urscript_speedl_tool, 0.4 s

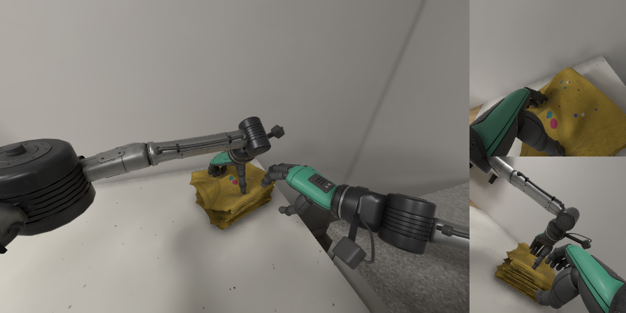R 96 299 303, -40 80 45, -50 -60 63, 55, tips 15 12 124, 21 82 125, 4 81 125, -13 82 122, -28 84 109. L -8 353 426, 2 100 2, 62 0 -79, 96, tips 15 8 124, 21 -102 125, 4 -104 125, -12 -102 121, -28 -102 104. Base. Head -2 22. Camera 1271, 0 53 85, 100 -1 0

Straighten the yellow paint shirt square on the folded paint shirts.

speedl(in_tool([0.000, 0.000, 0.000, 0.00, 0.00, 0.00]), a=5) # right
rq_move(109) # right
set_thumb([0.000, 0.000, 0.000]) # right
set_index([0.000, 0.000, 0.000]) # right
set_middle([0.000, 0.000, 0.000]) # right
set_ring([0.000, 0.000, 0.000]) # right
set_little([0.000, 0.000, 0.000]) # right
speedl(in_tool([0.000, -0.007, 0.002, 0.00, 0.00, 0.00]), a=5) # left
rq_move(45) # left
set_thumb([0.000, -0.020, 0.003]) # left
set_index([0.000, 0.008, 0.002]) # left
set_middle([0.000, 0.006, 0.002]) # left
set_ring([0.000, 0.004, 0.000]) # left
set_little([0.000, 0.003, 0.001]) # left
set_base([0.000, 0.000, 0.000])
set_head([0.00, 0.00])
